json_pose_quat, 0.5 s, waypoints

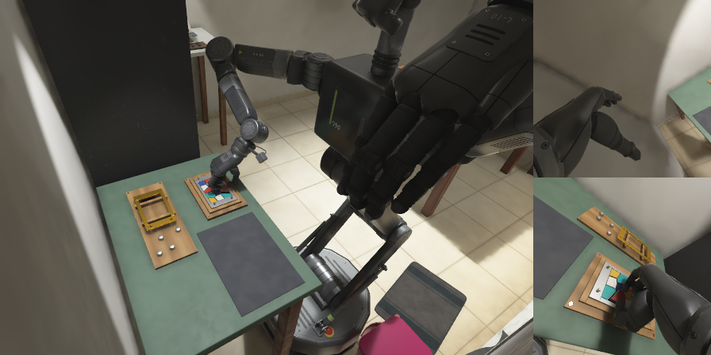R 367 -196 26, 3 -1 -100, 99 -11 3, 9, tips 18 30 107, 18 62 108, 6 45 64, -10 41 57, -22 41 52. L 455 400 578, 0 0 -100, -100 0 0, 96, tips 15 12 123, 21 -106 124, 4 -106 125, -13 -107 122, -28 -104 102. Base. Camera 689 528 756, -43 -63 -65, -85 52 6
{"right": {"position": [0.367, -0.196, 0.026], "rotation": [0.013, 0.743, 0.669, 0.009], "gripper": 0.009, "thumb": [0.018, 0.030, 0.107], "index": [0.018, 0.062, 0.108], "middle": [0.006, 0.045, 0.064], "ring": [-0.010, 0.041, 0.057], "little": [-0.022, 0.041, 0.052]}, "left": {"position": [0.455, 0.400, 0.578], "rotation": [0.001, 0.707, -0.707, 0.001], "gripper": 0.096, "thumb": [0.015, 0.012, 0.123], "index": [0.021, -0.106, 0.124], "middle": [0.004, -0.106, 0.125], "ring": [-0.013, -0.107, 0.122], "little": [-0.028, -0.104, 0.102]}, "base": [0.000, 0.000, 0.000]}

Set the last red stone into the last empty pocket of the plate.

{"right": {"position": [0.367, -0.196, 0.019], "rotation": [0.013, 0.740, 0.672, 0.010], "gripper": 0.000, "thumb": [0.018, 0.032, 0.105], "index": [0.019, 0.058, 0.106], "middle": [0.006, 0.044, 0.064], "ring": [-0.011, 0.042, 0.057], "little": [-0.021, 0.041, 0.052]}}
